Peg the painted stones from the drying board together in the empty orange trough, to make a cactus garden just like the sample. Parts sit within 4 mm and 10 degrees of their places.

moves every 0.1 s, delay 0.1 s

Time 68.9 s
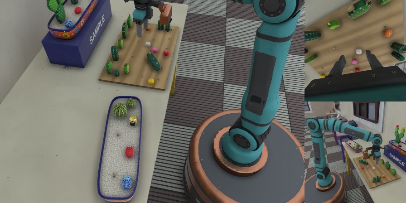C551 R493684508500600499538501592064

R510510560501509500500
R509516554501508500500
R508521546501506500500
R505523530501504500500
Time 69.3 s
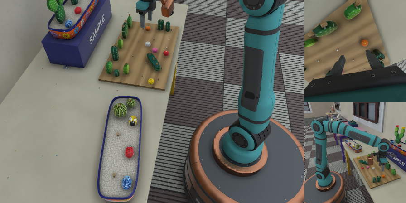C551 R496689529499600499549501587064

R503520516501503500500
R501513505
R501508500
R501503499
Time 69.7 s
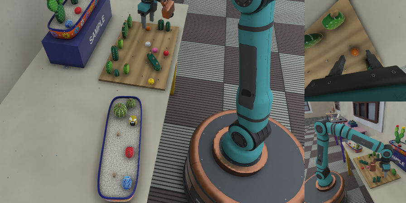C551 R497696536499600500552500586064

hold
hold
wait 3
R500498498
hold
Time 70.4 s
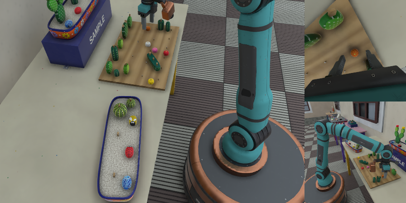C551 R497697535500600500552500586064

hold
hold
R500506498500500500477
R500514498
R500516498
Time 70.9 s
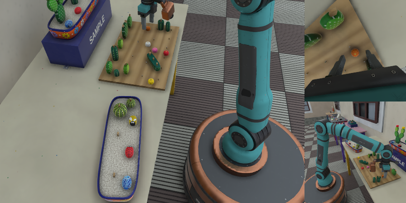C551 R497698535500600500552500586043

R501512499
hold
R501501499
hold
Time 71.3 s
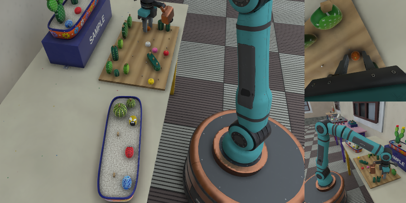C551 R497703535500600500552500586041

hold
R500498499500500500460
hold
hold
hold
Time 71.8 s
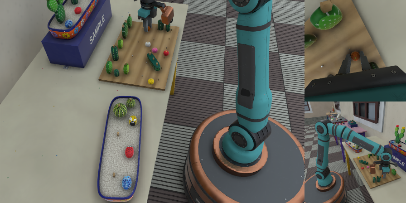C551 R497703535500600500552500586026

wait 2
R501489499
R501478497
R500466489500498500500
R499462478500496500500
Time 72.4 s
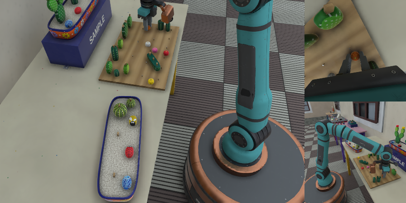C551 R497700535500600500552500586026

R497466461500494500500
R496472447500492500500
R495481438500491500500
R494486436500489500500
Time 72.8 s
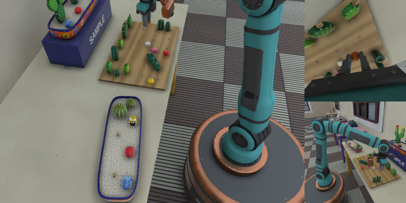C551 R496688523500600500546500589026

R495491435500488500500
R495492435499488500500
R495492434499487500500
R495492434499487500500
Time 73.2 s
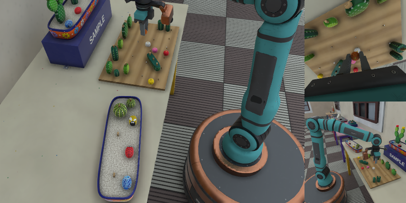C551 R493684496500600501531499595026

R495492434499486500500
R495492434499486501500
R494492435499485501500
R494492435500485500500
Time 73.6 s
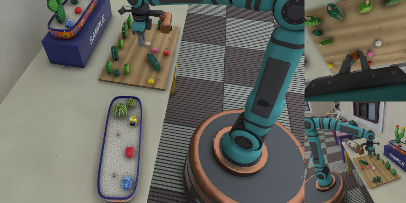C551 R491682476500600500516500599026

R494491435500485500500
R495492434499486500500
R495492434499486500500
R494492434499486500500
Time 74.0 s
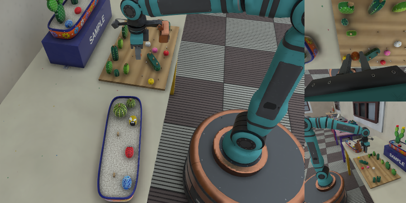C551 R489679452500600501497499600026

R494492435499487500500
R494492435499488501500
R495493435499489501500
R495494435499490500500
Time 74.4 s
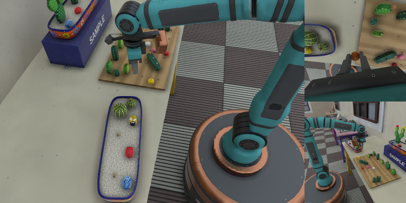C551 R486676425500600501479499598026

R495498439499491500500
R494504445499493500500
R496511461499495500500
R498515477499497500500
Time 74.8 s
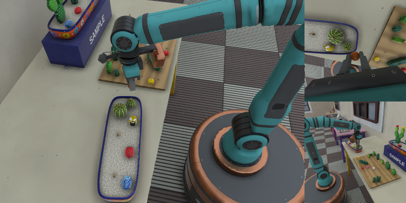C551 R484677404500600501469499595026

R499513491
R500509497
hold
hold
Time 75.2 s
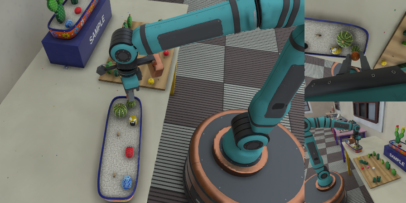C551 R484681400500600500467500594026

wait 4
R501499501
hold
hold
hold
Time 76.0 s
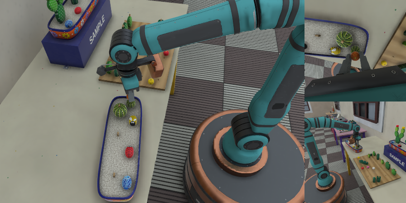C551 R484681400500600500467500594026

R501501500500499501500
R501504500
R501507500
R501508500
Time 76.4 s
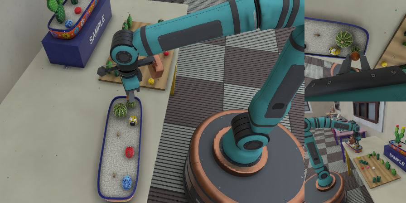C551 R484683400499600500466500594026

R501509500
R501508500
R501507500
R501505500
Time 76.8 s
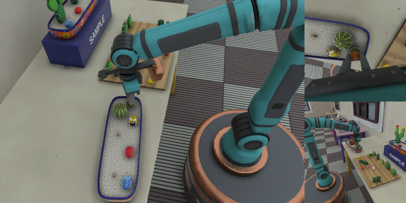C551 R484686400499600500466500594026

R501501500
R501500500
hold
R501499500
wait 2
R501499500500500500515
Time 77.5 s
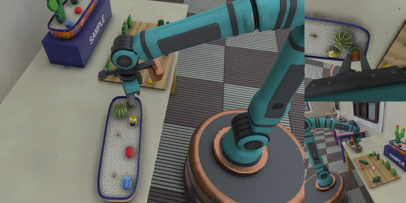C551 R484686400499600500466500594026

hold
hold
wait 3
R501490501
R501481502
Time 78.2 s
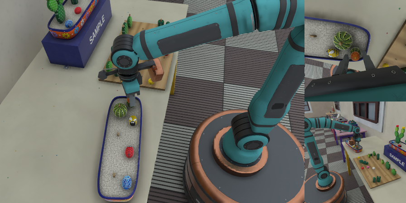C551 R484686400499600500466500594041

R503474510
R506476520
R510483537
R513492550
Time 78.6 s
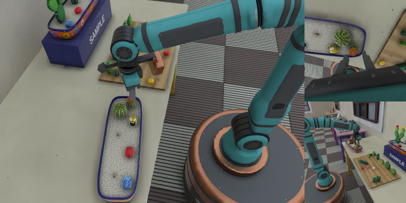C551 R484679403499600500466500594041

R515501558
R516505561
R516507561
R516507562501501500500
